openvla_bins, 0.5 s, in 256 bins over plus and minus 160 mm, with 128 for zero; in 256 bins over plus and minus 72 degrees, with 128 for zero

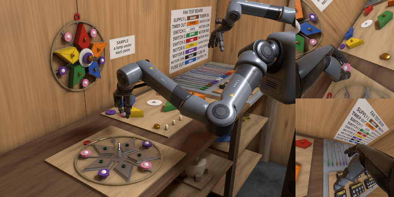R 383 -285 1572, 0 93 36, -30 -34 89, 96, tips 17 -13 122, 29 106 123, 6 107 125, -18 107 121. L -93 58 1182, 0 93 37, 38 34 -86, 29, tips 16 -23 123, 25 -67 124, 6 -69 125, -14 -42 56. Base. Camera 586, 0 -93 -36

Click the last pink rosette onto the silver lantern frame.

128 128 128 128 128 128 255 128 128 128 128 128 128 128 128 128 128 128 128 95 178 87 128 115 123 36 128 126 128 128 128 129 128 128 128 128 128 128 128 128 128
